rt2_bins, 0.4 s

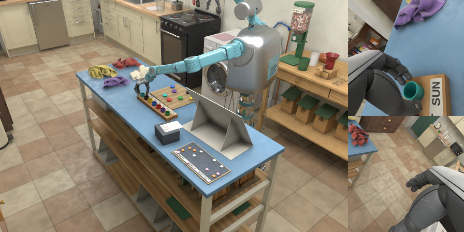R 489 -230 487, 0 0 -100, 100 0 0, 96, tips 15 -12 123, 21 106 124, 4 106 125. L 547 597 51, 0 2 -100, -94 -35 -1, 43, tips 15 -18 124, 24 -76 125, 6 -76 125. Base. Camera -790 1971 1090, 51 -67 -55, -79 -61 0

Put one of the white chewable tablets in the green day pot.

0 128 128 128 128 128 128 0 128 128 128 128 128 128 128 128 128 126 120 193 126 128 135 140 128 128 128 128 128 128 128 128 128 128 128 128
